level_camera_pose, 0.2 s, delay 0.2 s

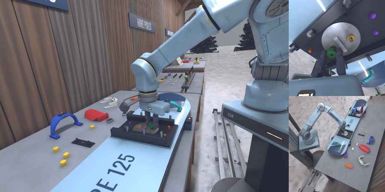R 1 248 468, -1 100 1, -71 -1 70, 24. Base. Camera 325, -2 30 95, 100 7 0
R500562367499600501429499570024 B500500500

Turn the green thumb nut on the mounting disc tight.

R501562368499600501451499587000
